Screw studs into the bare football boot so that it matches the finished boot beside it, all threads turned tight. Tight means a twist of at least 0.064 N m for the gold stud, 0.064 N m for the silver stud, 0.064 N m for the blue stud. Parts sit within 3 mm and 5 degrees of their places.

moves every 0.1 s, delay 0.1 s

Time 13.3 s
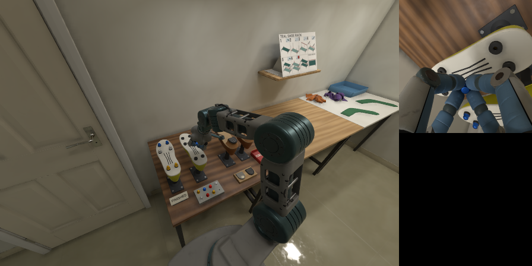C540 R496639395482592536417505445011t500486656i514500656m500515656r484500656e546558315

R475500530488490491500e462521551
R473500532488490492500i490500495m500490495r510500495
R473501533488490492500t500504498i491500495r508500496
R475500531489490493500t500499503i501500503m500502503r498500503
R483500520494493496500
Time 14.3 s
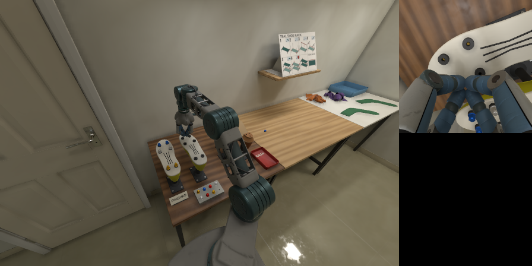C540 R479640415497600505434502425006t500488657i512500657m500512657r488500657e518574350

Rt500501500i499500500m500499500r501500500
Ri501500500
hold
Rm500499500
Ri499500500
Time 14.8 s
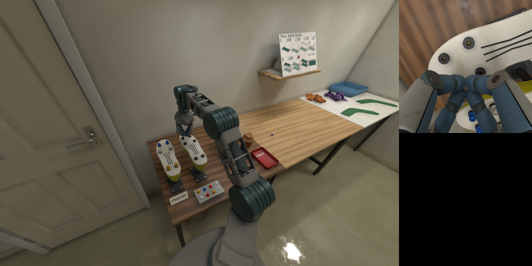C540 R479640415497600506434502425006t500488658i512500658m500513658r488500658e518574350

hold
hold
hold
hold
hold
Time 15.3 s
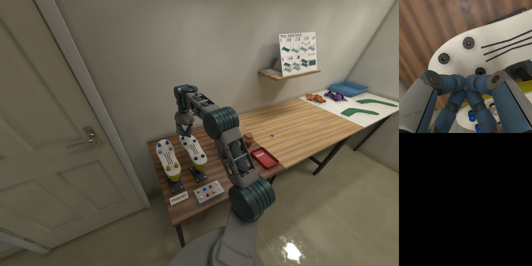C540 R479639415497600506434502425006t500488658i512500658m500513658r488500658e518574350

hold
hold
R499499499501503501500t500495500i505500500m500505500r495500500
R499498498501506503500t500483500i517500500m500517500r483500500
R499495495502510505500
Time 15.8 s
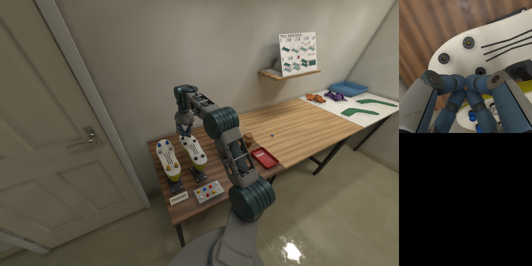C540 R478639415497600506433502426008t500487658i513500658m500513658r487500658e518574350

R499494494503514507500i512500499
R498493493504516508500
R498493493504517508500
R497493493504517508500
R497493493504517508500
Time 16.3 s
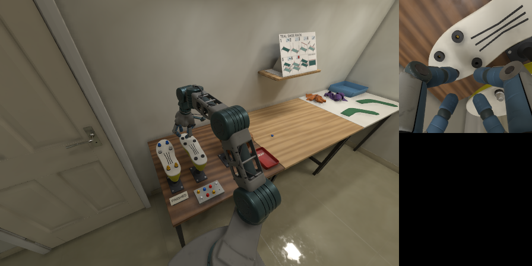C540 R477637413488598514417497445040t500471658i529500657m500529658r471500658e525569343

R497493493504517508500
R498493493504517508500
R498493493503517508500
R497493493503517508500
R497493493504517508500
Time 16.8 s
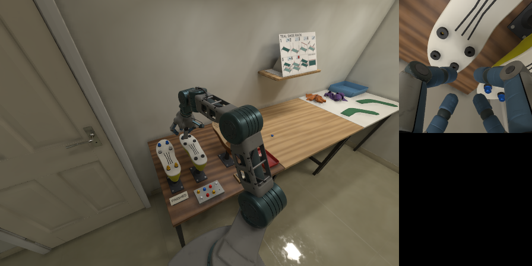C540 R476633409480594526405487472040t500471658i529500657m500530658r471500658e530564334

R497493492504517508500
R497493493504517508500
R497494493504517508500
R497494493504517508500
R497493493504517508500
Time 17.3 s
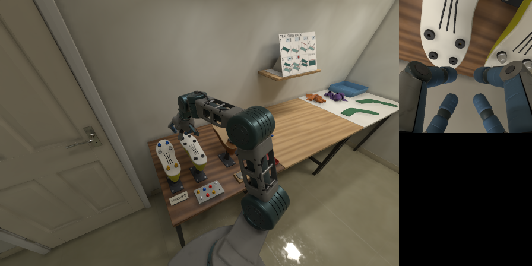C540 R474629406476589539404474501040t500471658i529500657m500530658r471500658e534560325

R497493493504516507500
R496494494503514506500
R497496495503511505500
R498497497502507503500
R500499498501504501500
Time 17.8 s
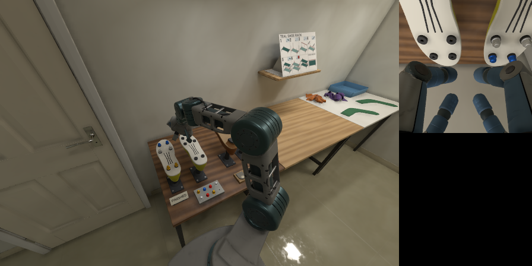C540 R472626403478583551411461524040t500471658i529500657m500530658r471500658e535558319

R500500500
hold
hold
hold
B500500498
B499500494
